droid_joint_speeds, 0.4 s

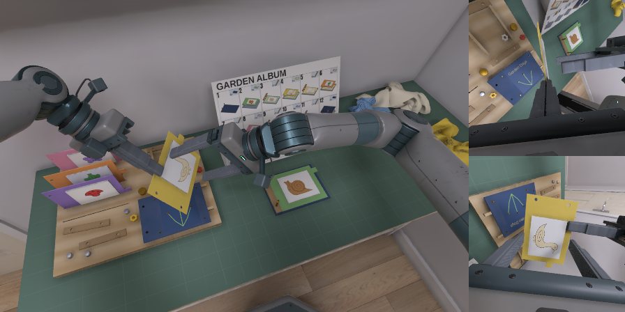R joints 76 19 -71 117 -123 61 -58, 577 163 1007, 34 74 -58, 24 52 82, 104. L joints 130 43 -141 91 157 -72 172, 575 245 1028, -24 -52 -82, -34 -74 58, 1. Torso joints 629. Base. Camera 232 176 1522, 54 -19 -82, -32 -95 1

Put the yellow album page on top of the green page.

[-0.04, -0.04, -0.02, -0.06, -0.05, -0.05, -0.02, 0.21, 0.00, 0.00, 0.00, 0.00, 0.00, 0.00, 0.00, 1.00, 0.000, 0.000, 0.000, 0.000]
